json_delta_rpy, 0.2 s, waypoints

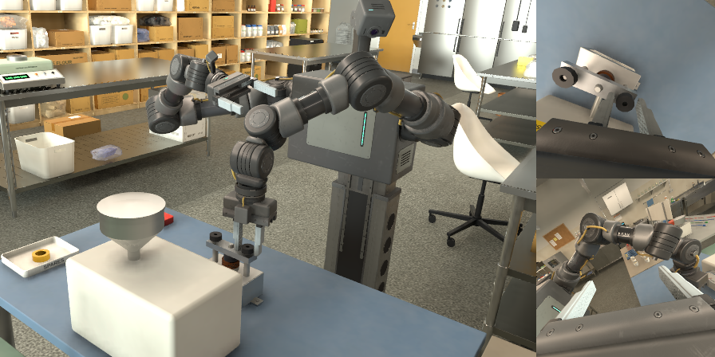R 443 -78 1265, 10 98 -14, 96 -13 -25, 110. L 619 49 974, 0 0 -100, -21 98 0, 38. Base. Camera 1436 659 1516, -77 -53 -34, -58 81 5

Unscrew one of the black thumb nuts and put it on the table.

{"right": {"position": {"x": 0.1, "y": 0.2, "z": 0.1}}, "left": {"position": {"x": 0.2, "y": -0.1, "z": 0.8}, "grip": 0.17}}
